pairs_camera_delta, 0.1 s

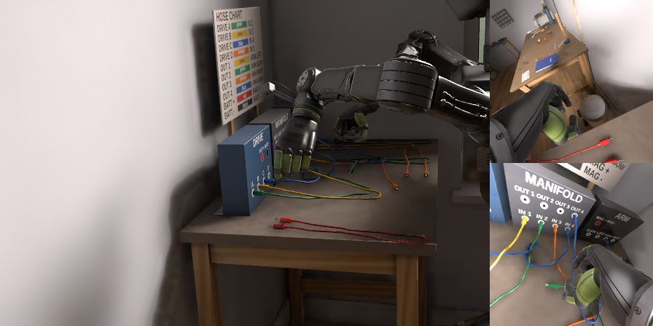R 314 -59 1761, -5 99 12, -73 -12 67, 13, tips 17 27 106, 17 67 107, 7 44 74, -10 40 66, -21 39 60. L 79 37 1267, -15 93 33, 31 -27 91, 9, tips 17 -30 107, 18 -64 108, 6 -43 74, -10 -40 66, -21 -40 60. Base. Camera 504, -7 -96 -26

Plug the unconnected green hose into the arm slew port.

R: position x=-3 y=-28 z=+12 rotation rx=+0.8 ry=+10.6 rz=+2.8 thumb thumb_x=+0 thumb_y=+0 thumb_z=+0 index index_x=+0 index_y=+0 index_z=+0 middle middle_x=+0 middle_y=+1 middle_z=-1 ring ring_x=+0 ring_y=+0 ring_z=+0 little little_x=+0 little_y=+0 little_z=-1 | L: position x=+0 y=+0 z=+0 rotation rx=+0.1 ry=+0.0 rz=+0.0 grip=+1 thumb thumb_x=+0 thumb_y=+0 thumb_z=+0 index index_x=+0 index_y=+0 index_z=+0 middle middle_x=+0 middle_y=+0 middle_z=+0 ring ring_x=+0 ring_y=+0 ring_z=+0 little little_x=+0 little_y=+0 little_z=+0 | base forward=+0 left=+0 turn_left=+0.0
